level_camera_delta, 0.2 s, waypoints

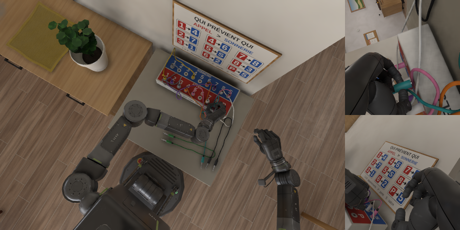R 362 853 55, -35 60 72, -26 -80 54, 10, tips 17 29 106, 18 65 108, 6 43 74, -10 41 66, -21 39 60. L 220 969 219, -5 41 91, -100 0 -5, 0, tips 18 -36 105, 18 -58 108, 6 -44 65, -10 -42 58, -22 -41 52. Base. Camera 1050, 0 99 15, 100 0 0

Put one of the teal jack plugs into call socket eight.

R499500500500500500499t500500500i499500500m501500499r500500499l499500499 L501501498501500499510t499508502i499492499m500502506r500502507l500501504 B500500500
